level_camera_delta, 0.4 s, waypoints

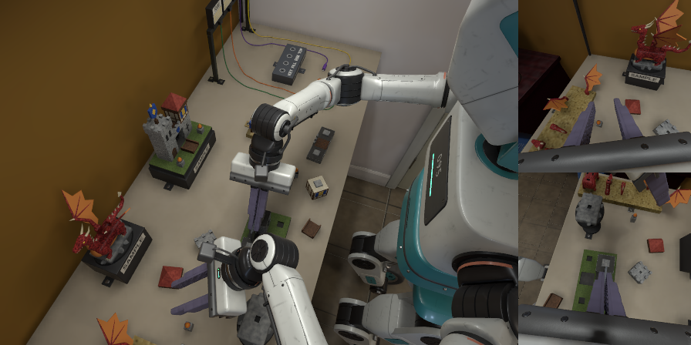R -12 753 340, -13 91 -41, -96 0 29, 3. L -159 720 167, -70 71 -8, -11 0 99, 40. Base. Camera 1715, 0 84 54, 100 0 0

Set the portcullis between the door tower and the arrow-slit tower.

R501503500500500500497
